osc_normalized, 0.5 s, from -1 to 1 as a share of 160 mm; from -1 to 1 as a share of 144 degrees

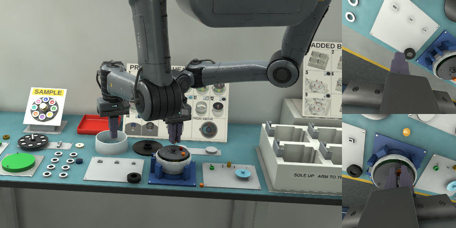R 275 59 115, 0 0 -100, 17 -99 0, 10. L 276 271 156, 0 0 -100, 6 -100 0, 0. Base. Camera -968 487 780, 87 -29 -40, -30 -95 4

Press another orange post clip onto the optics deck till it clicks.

[-0.002, -0.003, -0.064, 0.000, 0.000, 0.000, 1.00, 0.000, 0.000, 0.000, 0.000, 0.000, 0.000, 1.00, 0.000, 0.000, 0.000]
